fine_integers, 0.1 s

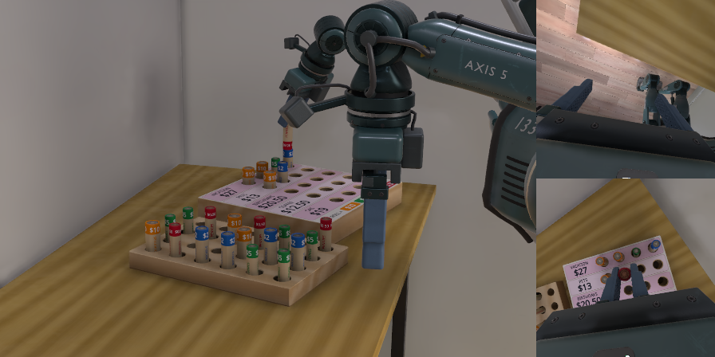R 514 -496 176, 42 -24 -87, -49 -87 0, 18. L 328 432 264, 0 0 -100, 0 -100 0, 110. Base. Camera 328 1312 583, 12 -95 -28, -99 -13 0
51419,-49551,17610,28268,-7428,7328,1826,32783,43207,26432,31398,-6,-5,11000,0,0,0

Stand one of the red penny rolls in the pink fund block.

50189,-52052,15431,28052,-7703,7246,0,32789,43188,26436,31403,-14,-4,11000,-16,-9,0
